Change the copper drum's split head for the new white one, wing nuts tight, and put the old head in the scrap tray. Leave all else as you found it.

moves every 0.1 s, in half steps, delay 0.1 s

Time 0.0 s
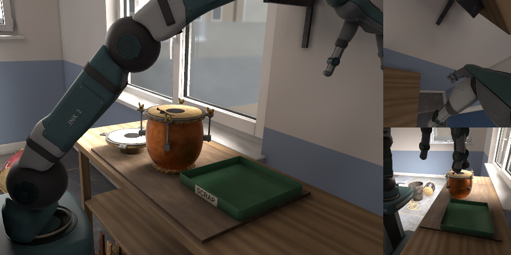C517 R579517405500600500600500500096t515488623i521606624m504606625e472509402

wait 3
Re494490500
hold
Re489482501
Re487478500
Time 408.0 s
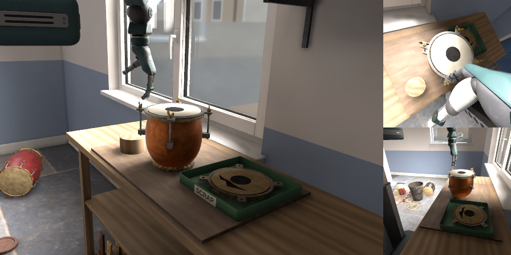C517 R452549533448580531569560459096t515488623i521606624m502607625e443420473

hold
R502496473500454500500m501500500
R506490447500408500500
R512486433500390500500
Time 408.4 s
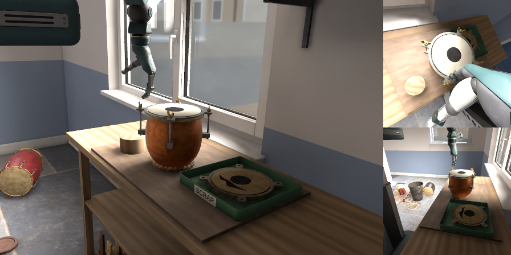C517 R452549529443580519576560475096t515488623i521606624m504606625e444418471

R518488428498388499500
R524490430498388499500
R528494429500388500500
R536494431500388500500
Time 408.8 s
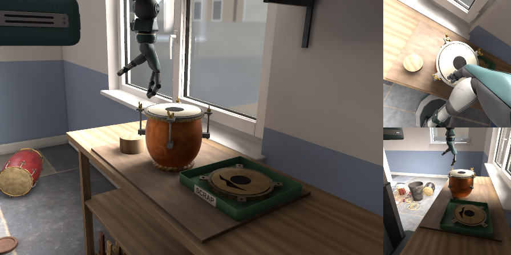C517 R455546515444580477574560530096t515488623i521606624m504606625e447414468

R541496433498388499500
R548498439498388499500
R553500445500390500500
R556502448500390500500
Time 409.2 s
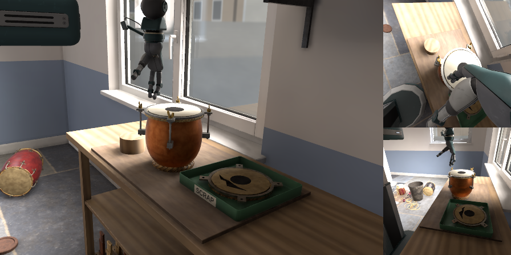C517 R465545500478580444529560575096t515488623i521606624m504606625e452411463

R558504453498388499500
R560506462498388499500
R559508470500388500500
R556510475500388500500
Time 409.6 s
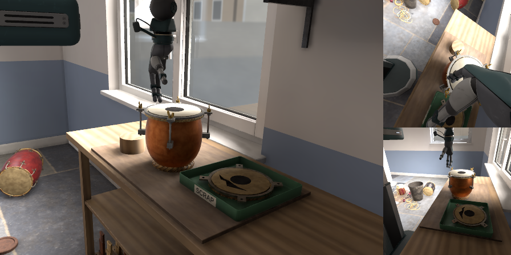C517 R481547489531580448460560569096t515488623i521606624m504606625e458411460

R550508482500394500500
R533504489500432500500
R513502498500474500500
hold
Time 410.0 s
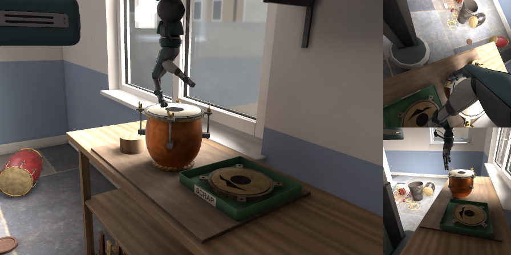C517 R490548487555580475428560534096t515488623i521606624m504606625e460411458

hold
R500516500500492500500
R502532499500486500500
R502532501500490500500
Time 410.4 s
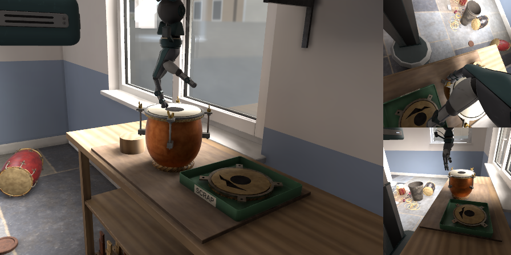C517 R490549487555580476427560532096t515488623i521606624m504606625e461412459

R499522502500504500500
R488512498500546500500
R478504497500590500500
R476500503500612500500
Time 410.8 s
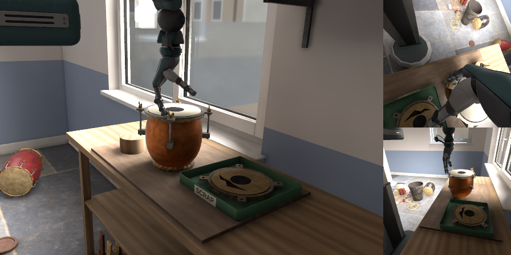C517 R490554487553580471430560538096t515488623i521606624m504606625e462416461

R479500508500616500500
R484500510500618500500
R488500511500618500500
R488500513500616500500m498501500
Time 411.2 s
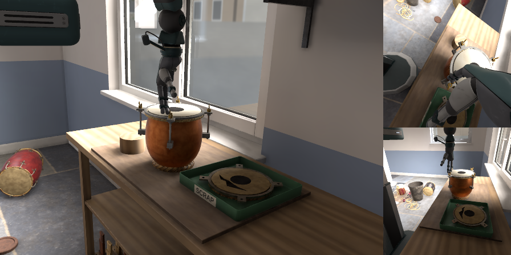C517 R483554487514580441481560577096t515488623i521606624m506606625e462417462

R487500515500616500500m497500500
R488500517501618498500
R492500519501618498500
R498500520500618500500m497501500
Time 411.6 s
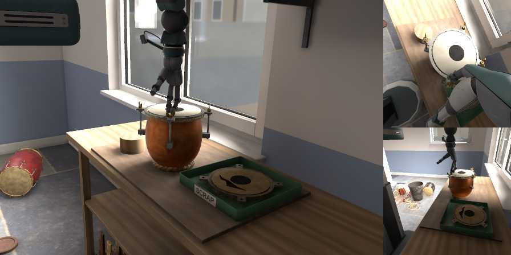C517 R478555490466580450545561566096t515488623i521606624m505606625e463417461

R500500519500618500500m497501500
R505500518500618500500m497501500
R507500517500618500500
R510500514500618500500m497500500
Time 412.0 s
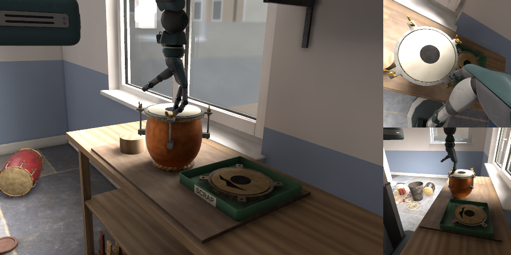C517 R478555498440580499580560501096t515488623i521606624m504607625e463417461

R514500510500618500500
R517500507500618500500
R518500503500618500500
R519500500499618502500
